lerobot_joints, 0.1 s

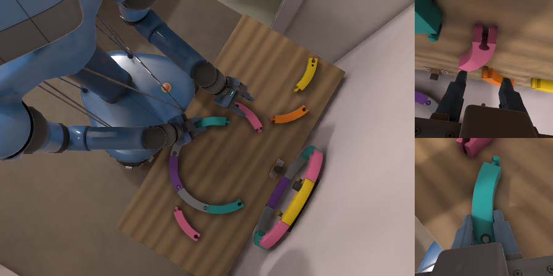R joints -37 -15 117 17 -64 -25, 363 71 25, 33 58 -74, 87 -50 0, 28. L joints -7 -21 129 -12 -65 -164, 449 214 71, 69 11 -71, -15 99 0, 47. Torso joints 656. Base. Camera 461 -7 1462, -3 4 -100, 79 61 0
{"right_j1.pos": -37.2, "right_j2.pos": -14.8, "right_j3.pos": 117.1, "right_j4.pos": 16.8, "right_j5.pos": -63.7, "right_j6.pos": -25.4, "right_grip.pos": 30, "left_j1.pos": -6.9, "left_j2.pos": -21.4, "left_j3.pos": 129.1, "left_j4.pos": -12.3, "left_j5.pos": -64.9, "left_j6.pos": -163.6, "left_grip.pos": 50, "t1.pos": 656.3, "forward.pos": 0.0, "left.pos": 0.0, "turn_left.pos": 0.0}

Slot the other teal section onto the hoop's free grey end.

{"right_j1.pos": -37.2, "right_j2.pos": -14.8, "right_j3.pos": 117.1, "right_j4.pos": 16.8, "right_j5.pos": -63.7, "right_j6.pos": -25.4, "right_grip.pos": 50, "left_j1.pos": -8.3, "left_j2.pos": -22.3, "left_j3.pos": 128.1, "left_j4.pos": -12.1, "left_j5.pos": -62.6, "left_j6.pos": -163.1, "left_grip.pos": 50, "t1.pos": 656.6, "forward.pos": 0.0, "left.pos": 0.2, "turn_left.pos": 0.0}
